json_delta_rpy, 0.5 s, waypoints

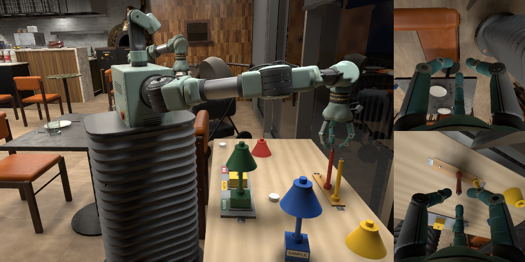R 569 -480 188, 0 0 -100, -61 -79 0, 35, tips 0 -25 147, 22 13 147, -22 13 147. L 354 378 289, 0 0 -100, -2 -100 0, 29, tips 0 23 146, 20 -11 146, -19 -11 146. Base. Camera -249 -1108 559, 40 86 -32, 90 -43 -3

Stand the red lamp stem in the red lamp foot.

{"right": {"position": {"x": -0.2, "y": 0.4, "z": -43.5}, "rotation": {"roll": 0.0, "pitch": 0.1, "yaw": 0.0}, "thumb": {"thumb_x": 0.0, "thumb_y": -0.2, "thumb_z": 0.0}, "index": {"index_x": 0.3, "index_y": 0.1, "index_z": 0.1}, "middle": {"middle_x": -0.4, "middle_y": -0.1, "middle_z": 0.6}}, "left": {"position": {"x": 0.1, "y": 0.0, "z": -0.1}, "thumb": {"thumb_x": 0.0, "thumb_y": 0.5, "thumb_z": 0.0}, "index": {"index_x": 0.1, "index_y": -0.1, "index_z": 0.0}, "middle": {"middle_x": 0.0, "middle_y": -0.1, "middle_z": 0.0}}}
